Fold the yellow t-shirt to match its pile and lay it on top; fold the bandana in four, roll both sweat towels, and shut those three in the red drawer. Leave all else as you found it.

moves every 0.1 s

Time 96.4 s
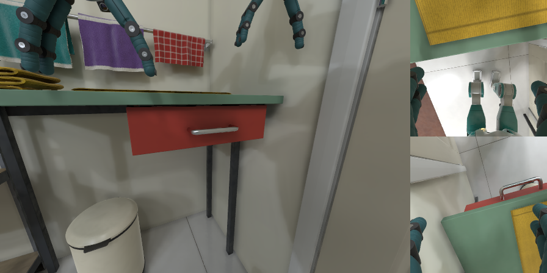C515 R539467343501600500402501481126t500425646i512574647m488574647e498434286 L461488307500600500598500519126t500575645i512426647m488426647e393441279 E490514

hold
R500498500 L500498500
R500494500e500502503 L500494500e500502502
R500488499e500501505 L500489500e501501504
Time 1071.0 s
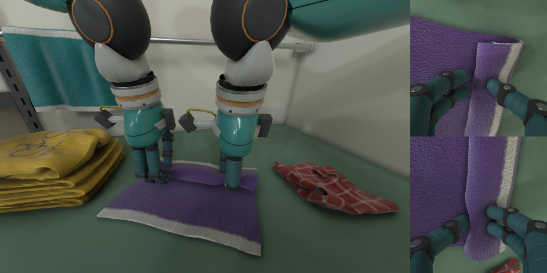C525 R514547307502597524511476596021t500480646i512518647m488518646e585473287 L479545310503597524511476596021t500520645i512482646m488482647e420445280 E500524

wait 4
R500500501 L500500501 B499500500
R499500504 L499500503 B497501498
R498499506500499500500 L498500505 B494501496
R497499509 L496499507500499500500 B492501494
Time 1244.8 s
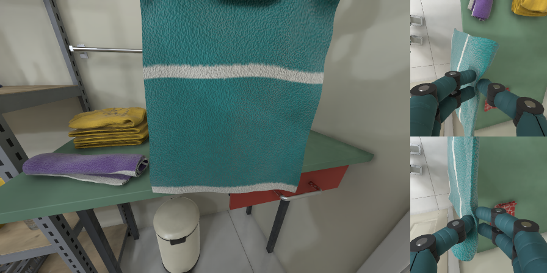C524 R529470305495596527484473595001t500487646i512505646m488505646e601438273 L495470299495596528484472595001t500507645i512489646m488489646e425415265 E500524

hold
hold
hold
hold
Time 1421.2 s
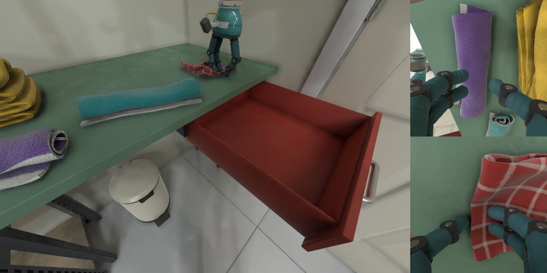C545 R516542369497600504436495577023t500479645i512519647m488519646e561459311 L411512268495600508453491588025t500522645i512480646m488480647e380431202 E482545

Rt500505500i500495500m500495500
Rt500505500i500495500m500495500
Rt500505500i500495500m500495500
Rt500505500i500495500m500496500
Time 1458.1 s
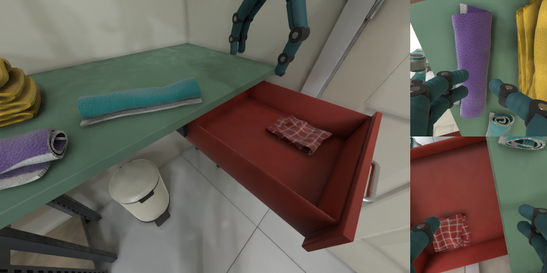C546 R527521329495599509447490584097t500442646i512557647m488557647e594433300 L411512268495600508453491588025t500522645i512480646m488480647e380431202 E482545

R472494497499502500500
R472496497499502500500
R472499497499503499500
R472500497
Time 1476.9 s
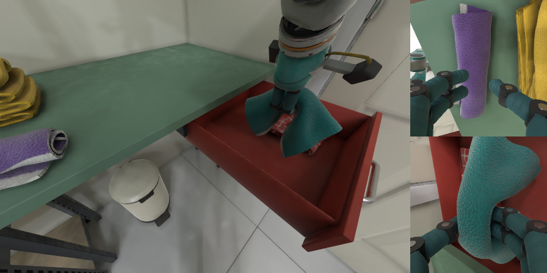C546 R550541320543580542444560444024t500476645i512517646m488517647e584450308 L411512268495600508453491588025t500522645i512480646m488480647e380431202 E482545

R511506510
R510508509
R505511505
R500514501
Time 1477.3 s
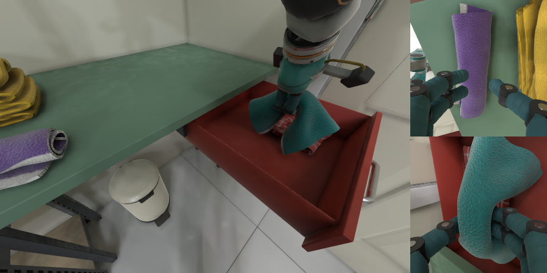C546 R554544324543580542444560444024t500476645i512517646m488517647e587452308 L411512268495600508453491588025t500522645i512480646m488480647e380431202 E482545

R496514497
R494513494e489508504
R492509492
R490506490
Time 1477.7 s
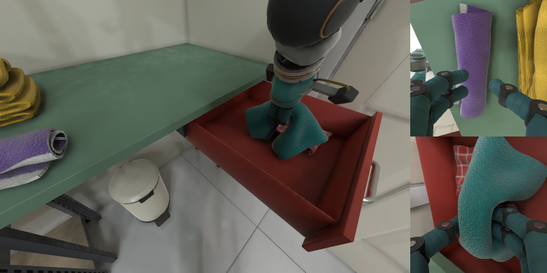C546 R552550322543580543444561444024t500476645i512517646m488517647e583455309 L411512268495600508453491588025t500522645i512480646m488480647e380431202 E482545

R489505489
R489504489
R488503489
R489502490
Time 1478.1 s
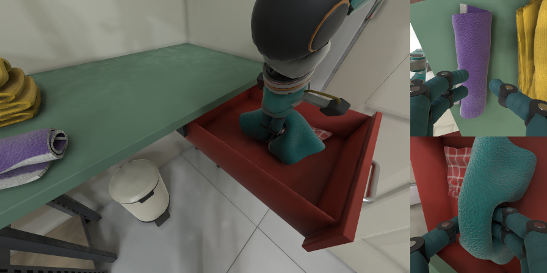C546 R547552317543580543444560444024t500476645i512517646m488517647e577459310 L411512268495600508453491588025t500522645i512480646m488480647e380431202 E482545

R494501493
hold
hold
hold
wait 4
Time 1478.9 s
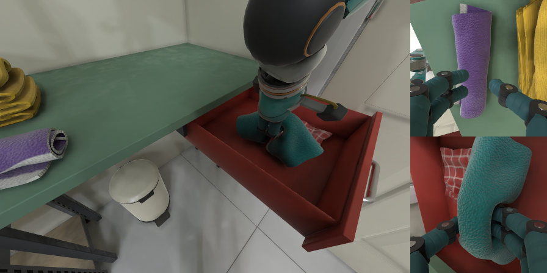C546 R545552315543580542444560444024t500476645i512517646m488517647e575459311 L411512268495600508453491588025t500522645i512480646m488480647e380431202 E482545

hold
R497502497497500504500
R494504495493500507500
R493506494492500508500
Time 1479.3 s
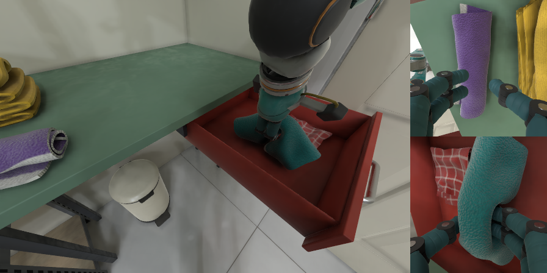C546 R543553314538585537440553440024t500476645i512517646m488517647e578459310 L411512268495600508453491588025t500522645i512480646m488480647e380431202 E482545

R494507494492500508500
R494507493492500509500
R494506494492500509500
R494507494491499508500
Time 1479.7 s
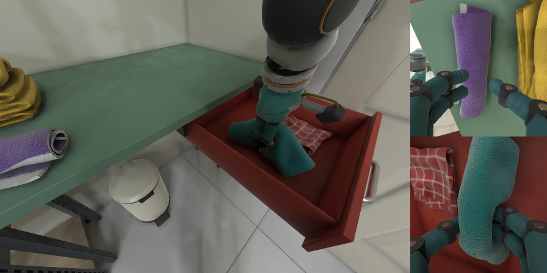C546 R541556311526593526434537434024t500476645i512517646m488517647e584459309 L411512268495600508453491588025t500522645i512480646m488480647e380431202 E482545

R494508495492500508500
R495508495492500508500
R495508495492500508500
R495509495492500509500
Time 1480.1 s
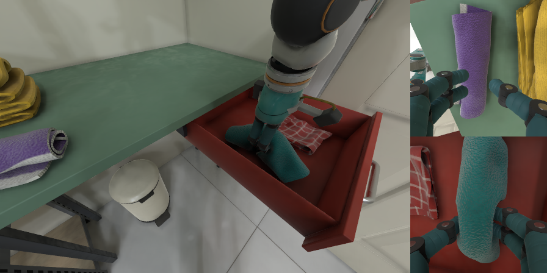C546 R538560308515598515431521431024t500476645i512517646m488517647e590461308 L411512268495600508453491588025t500522645i512480646m488480647e380431202 E482545

R496509495492500508500
R498505497495500505500
R499502499
hold
hold
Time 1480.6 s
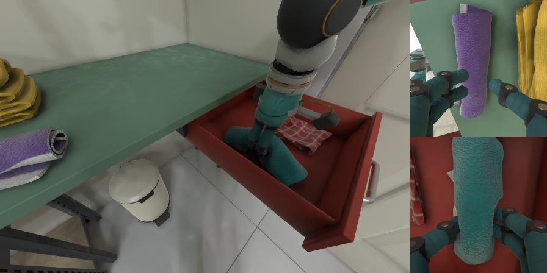C546 R537562307508599509430512430024t500476645i512517646m488517647e593462307 L411512268495600508453491588025t500522645i512480646m488480647e380431202 E482545

hold
hold
R499503499498500502500
R497507498496500503500
R497509497496500504500e501503499
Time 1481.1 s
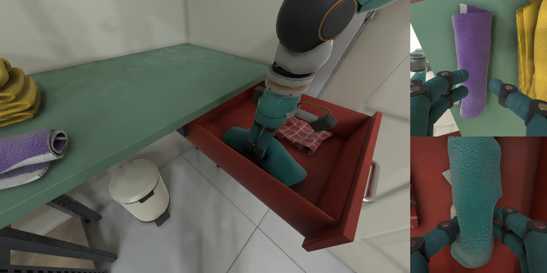C546 R536564306506600505429508429024t500476645i512517646m488517647e594463306 L411512268495600508453491588025t500522645i512480646m488480647e380431202 E482545

R497509497496500505500
R497509497495500505500
R497509496494500505500
R497509497495500505500
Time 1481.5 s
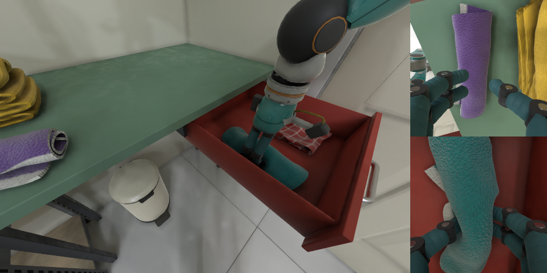C546 R535569305498600498429497429024t500476645i512517646m488517647e595465306 L411512268495600508453491588025t500522645i512480646m488480647e380431202 E482545

R498509498495500505500
R497509497495500506500
R497508497495500506500
R498505498
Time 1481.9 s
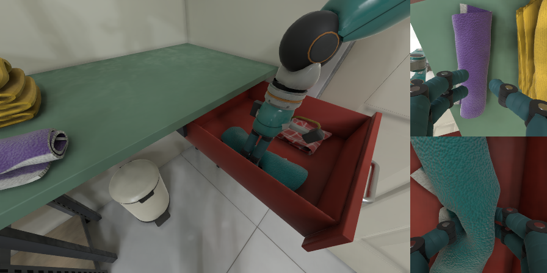C546 R533572303490599491430487430023t500476645i512517646m488517647e597468305 L411512268495600508453491588025t500522645i512480646m488480647e380431202 E482545

Rt500499501
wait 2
R500501500t500498501i500502501m500502500
R501501501t500491501i500512501m500512500
R501500501t500484501i500521501m500521500
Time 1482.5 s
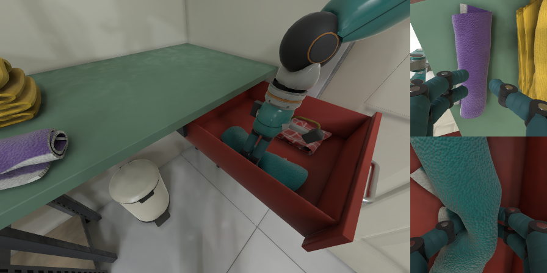C545 R534572304490599491430486430034t500472646i512523647m488523647e598468305 L411512268495600508453491588025t500522645i512480646m488480647e380431202 E482545

Rt500483500i500522499m500522499
R501500501t500486499i500515499m500515499
Rt500489499
R501499501t500492500m500503500
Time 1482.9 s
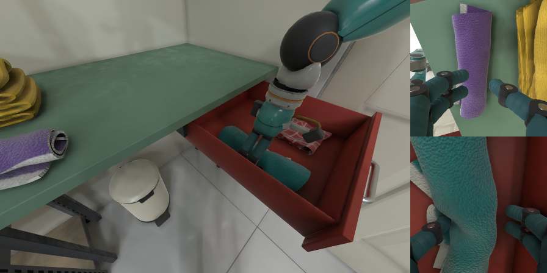C545 R534572304490599491430486430069t500456645i512541646m488541646e598468304 L411512268495600508453491588025t500522645i512480646m488480647e380431202 E482545

R501499501
hold
R501500501t500499500
R501499501t500501500
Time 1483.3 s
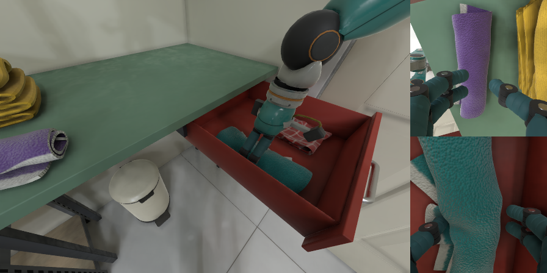C546 R534572304490599491430486430072t500453645i512542646m488542647e598468304 L411512268495600508453491588025t500522645i512480646m488480647e380431202 E482545

R501499501
Rt500502500
R501499501t500503500
Rt500503500
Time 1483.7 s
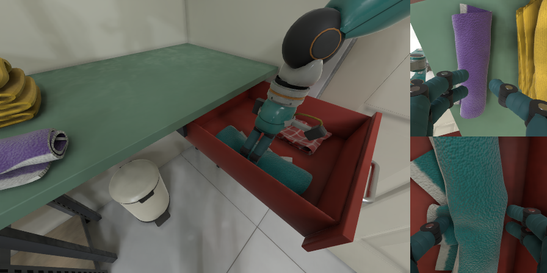C546 R535571305490599491430486430070t500455645i512542646m488542647e599467304 L411512268495600508453491588025t500522645i512480646m488480647e380431202 E482545

R501498501
R501494501
R501489501500500499500
R501486501501500499500
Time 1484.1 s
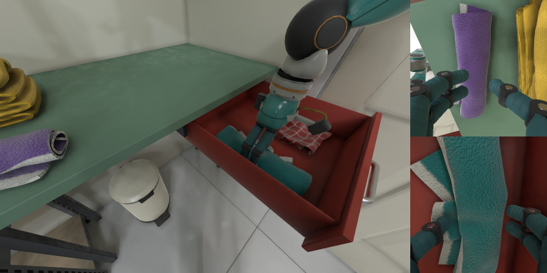C546 R535568305491599491430487430068t500456645i512542646m488542647e600465304 L411512268495600508453491588025t500522645i512480646m488480647e380431202 E482545

R501486501501500499500
R501486501501500499500
R501486500501500498500
R501485500501500498500
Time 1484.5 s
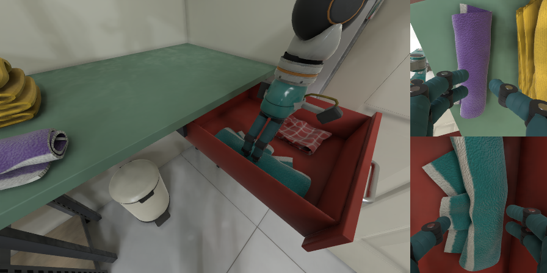C546 R535561305493599493430490430068t500456645i512542646m488542647e601462303 L411512268495600508453491588025t500522645i512480646m488480647e380431202 E482545

R501485500501500499500
R502486500501500499500
R502486501501500498500
R502486500501500498500e500488499
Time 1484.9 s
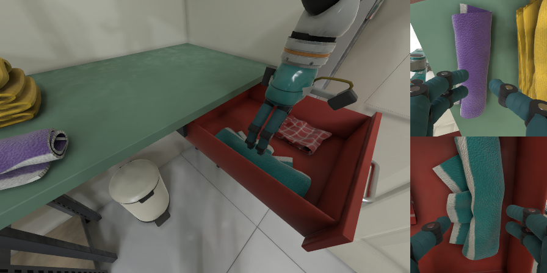C546 R536555306495600494429492430068t500456645i512542646m488542647e602458302 L411512268495600508453491588025t500522645i512480646m488480647e380431202 E482545

R501486500501501499500
R502486500501502499500
R502486499501503499500
R502486499501503499500
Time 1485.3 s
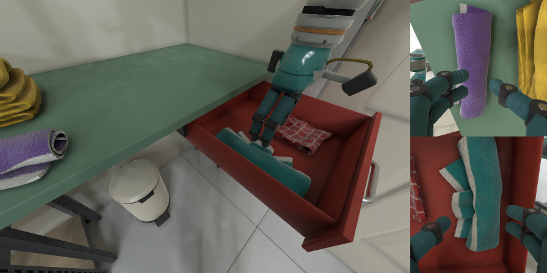C546 R537549305496600496427495432068t500456645i512542646m488542647e603453301 L411512268495600508453491588025t500522645i512480646m488480647e380431202 E482545

R503486499501502499500
R503487498500502499500
R503487497500503499500
R503486498
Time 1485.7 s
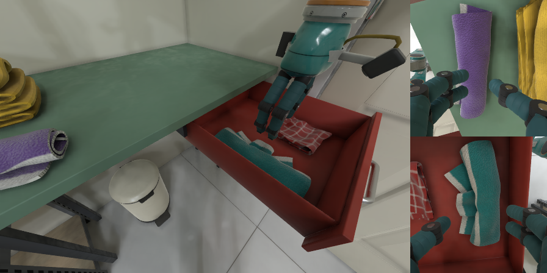C546 R538543305497600497424496435068t500456645i512542646m488542647e605450300 L411512268495600508453491588025t500522645i512480646m488480647e380431202 E482545

R503487498501502500500
R502492499
hold
R500500500
hold
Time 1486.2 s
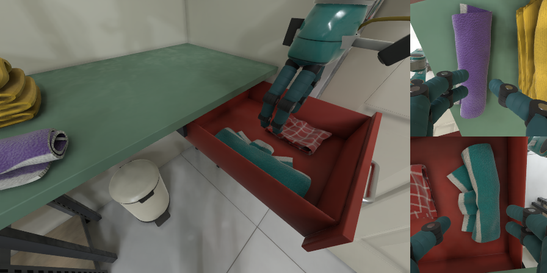C546 R539540304497600498424496436068t500456645i512542646m488542647e607448298 L411512268495600508453491588025t500522645i512480646m488480647e380431202 E482545

R500501500500501499500
R501502501500507499500
R501504502500514500500
R500505503500517500500
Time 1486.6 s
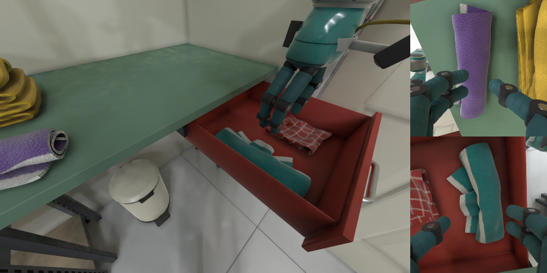C546 R539541305498600498417497444068t500456645i512542646m488542647e607448298 L411512268495600508453491588025t500522645i512480646m488480647e380431202 E482545

R500505503500517500500
R501506502500517500500e498500501
R501506502500517500500
R501505503501517500500
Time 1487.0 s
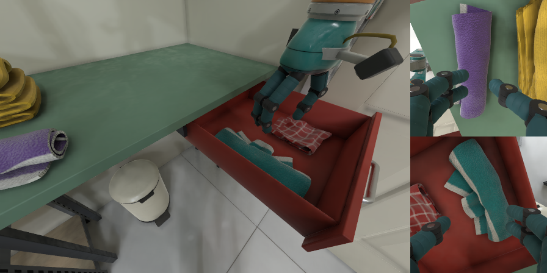C546 R539543306497600499405497467068t500456645i512542646m488542647e606449299 L411512268495600508453491588025t500522645i512480646m488480647e380431202 E482545

R501506503500517499500
R501506503500517499500
R501506503500517500500
R500506503500517500500
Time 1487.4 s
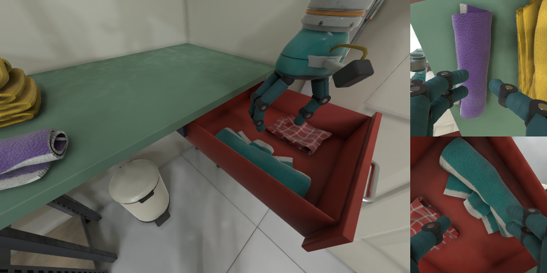C546 R540546307498600499400498493068t500456645i512542646m488542647e606451299 L411512268495600508453491588025t500522645i512480646m488480647e380431202 E482545

R500507502501517500500
R501507502501517500500
R501507503500517500500
R501508504500517500500
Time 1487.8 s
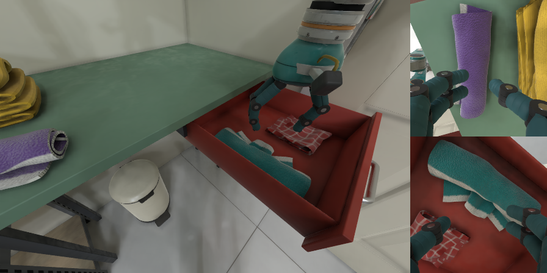C546 R540549308498600500402498519068t500456645i512542646m488542647e606453300 L411512268495600508453491588025t500522645i512480646m488480647e380431202 E482545

R501509504500517499500
R502510504500517499500e496503503
R502510505500516500500
R501510505500516500500
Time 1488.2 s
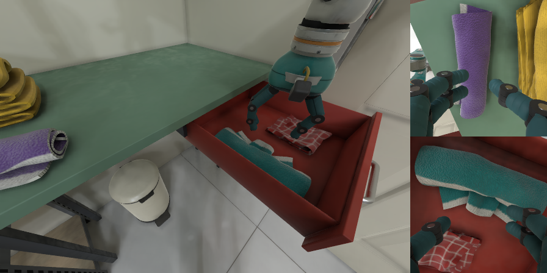C546 R541553310499600501410499544068t500456645i512542646m488542647e605455301 L411512268495600508453491588025t500522645i512480646m488480647e380431202 E482545

R501511504500517500500
R501511504500517500500
R501510504500517500500
R501509504500517500500
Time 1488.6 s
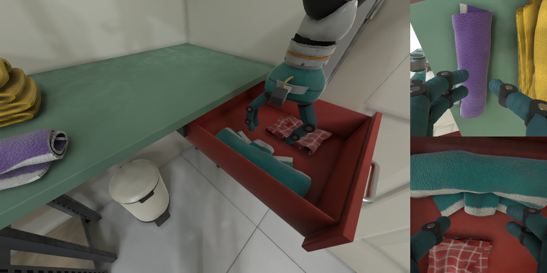C546 R542558312500600500424499565068t500456645i512542646m488542647e604459302 L411512268495600508453491588025t500522645i512480646m488480647e380431202 E482545

R501509503500516500500
R501511502500514500500
R501514502500511500500
R500517502500506500500
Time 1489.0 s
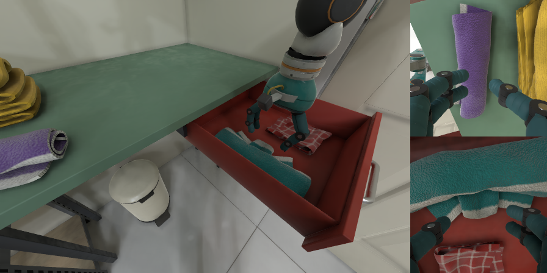C546 R542563313500600500440500580068t500456645i512542646m488542647e603463302 L411512268495600508453491588025t500522645i512480646m488480647e380431202 E482545

R500519502
R500513501
hold
hold
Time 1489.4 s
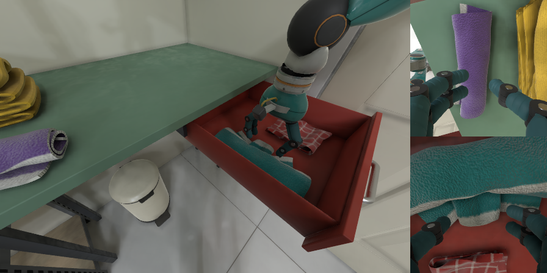C546 R542568314500600500441500581068t500456645i512542646m488542647e602466303 L411512268495600508453491588025t500522645i512480646m488480647e380431202 E482545

hold
hold
R500503500e496499502
R500507500
R500509500
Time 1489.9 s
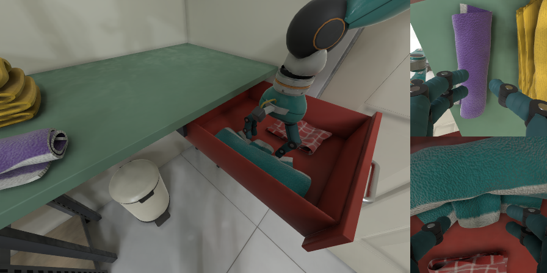C546 R542569314500600500441500581068t500456645i512542646m488542647e601466303 L411512268495600508453491588025t500522645i512480646m488480647e380431202 E482545

R500509500
R500508500
R500508500
hold
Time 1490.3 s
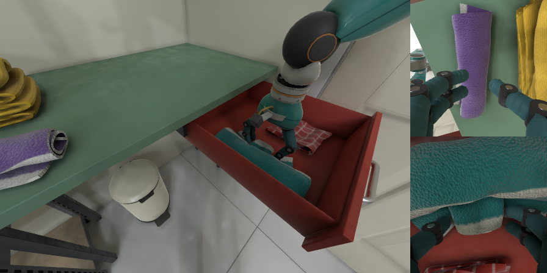C546 R542573314500600500441500581068t500456645i512542646m488542647e600469304 L411512268495600508453491588025t500522645i512480646m488480647e380431202 E482545

hold
R500500500
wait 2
R500502500
R500503500
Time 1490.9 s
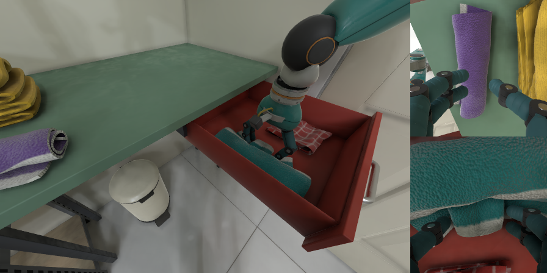C546 R542574314500600500441500581068t500456645i512542646m488542647e600469304 L411512268495600508453491588025t500522645i512480646m488480647e380431202 E482545

hold
hold
Rt500491500i500510501m500509500
Rt500481500i500521500m500517500
Rt500470498i500530499m500519500
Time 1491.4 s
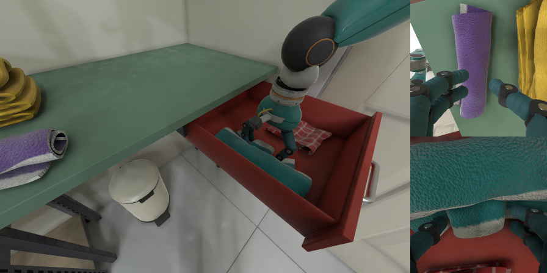C545 R542574314500600501441499581085t500448646i512550647m488550647e600469304 L411512268495600508453491588025t500522645i512480646m488480647e380431202 E482545

Rt500468496i500533496m500524500
Rt500481498i500525495
Rt500494499i500517494
Rt500500499i500504498
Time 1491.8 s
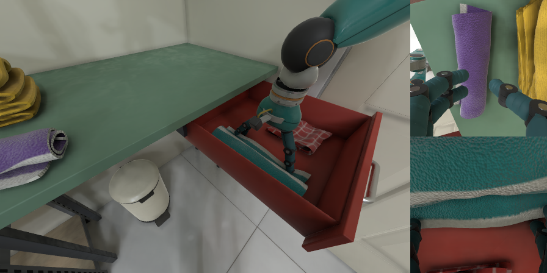C546 R542574314500600500441500581126t500419643i512586642m488574647e600469304 L411512268495600508453491588025t500522645i512480646m488480647e380431202 E482545

Rt500502500i500491504
Rt500502501i500488505
Rt500503502i500491504
Rt500504502i500495502
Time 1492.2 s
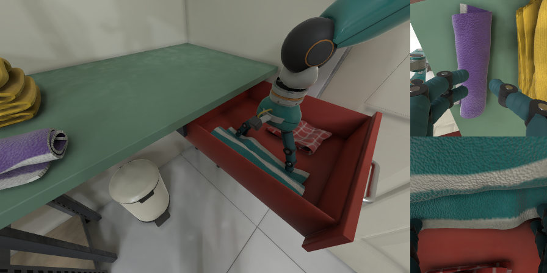C546 R542574314500600500441500581126t500421644i512577645m488574647e600469304 L411512268495600508453491588025t500522645i512480646m488480647e380431202 E482545

Rt500504502i500496502
Rt500504502i500496501
hold
hold
Rt500503501
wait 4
Ri500499501
hold
R500501500500500500500
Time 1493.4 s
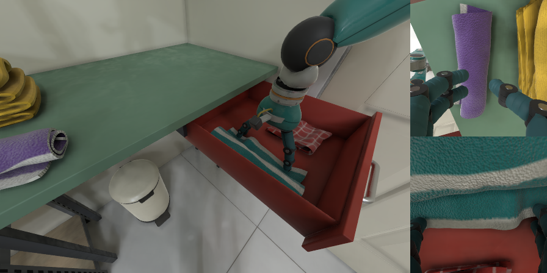C545 R542574314500600500441500581126t500426645i512573647m488574647e600469304 L411512268495600508453491588025t500522645i512480646m488480647e380431202 E482545

hold
Rt500501500
hold
hold
Rt500500501
hold
hold
Rt500501500i500500499
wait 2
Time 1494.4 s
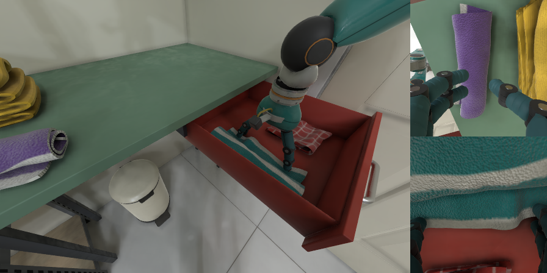C545 R542574314500600500441500581126t500425646i512573646m488574647e600469304 L411512268495600508453491588025t500522645i512480646m488480647e380431202 E482545

R500493500
R500484500i500500501
R499481499500499500500t500499500
R498482497500498500500t500499500
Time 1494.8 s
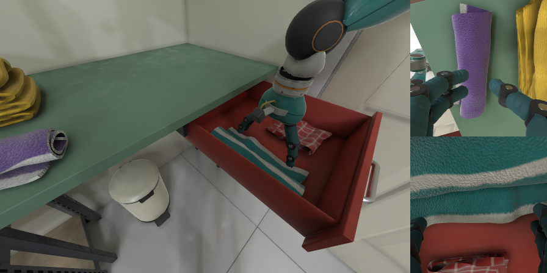C546 R542568313500600500441500581126t500425646i512574647m488574647e601466303 L411512268495600508453491588025t500522645i512480646m488480647e380431202 E482545

R496482495500497500500
R494483494
R492485492500498500500
R491487490500497500500
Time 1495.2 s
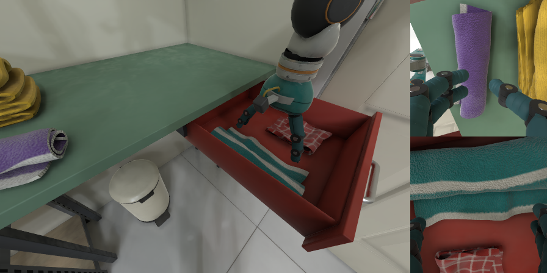C546 R539561311500600500438499578126t500425646i512574647m488574647e602462303 L411512268495600508453491588025t500522645i512480646m488480647e380431202 E482545

R489491489500496499500
R487495487500497500500
R487498486500497500500e488499505
R487498486499497500500
